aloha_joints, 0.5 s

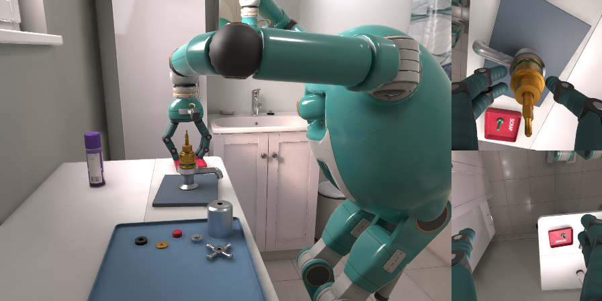R joints -60 105 124 125 -53 111 142, 275 -343 329, 0 0 -100, 0 100 0, 126, tips 0 -75 146, 12 74 147, -12 74 147. L joints 114 43 -81 95 -84 84 93, 492 24 109, 0 0 -100, 96 28 0, 47, tips 0 32 146, 12 -32 147, -12 -31 146. Torso joints 402. Base. Camera 469 931 374, -8 -96 -28, -100 9 0
[1.995, 0.753, -1.406, 1.664, -1.473, 1.473, 1.627, 0.37, 0.000, 0.032, 0.146, 0.012, -0.032, 0.147, -0.012, -0.031, 0.146, -1.040, 1.829, 2.160, 2.175, -0.920, 1.933, 2.480, 1.00, 0.000, -0.075, 0.146, 0.012, 0.074, 0.147, -0.012, 0.074, 0.147, 0.402, 0.000, 0.000, 0.000]

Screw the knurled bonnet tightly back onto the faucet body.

[2.023, 0.761, -1.445, 1.672, -1.453, 1.442, 2.694, 0.37, 0.000, 0.032, 0.146, 0.012, -0.032, 0.147, -0.012, -0.032, 0.146, -1.039, 1.829, 2.162, 2.174, -0.919, 1.935, 2.481, 1.00, 0.000, -0.075, 0.146, 0.012, 0.074, 0.147, -0.012, 0.074, 0.147, 0.401, 0.000, 0.000, 0.000]
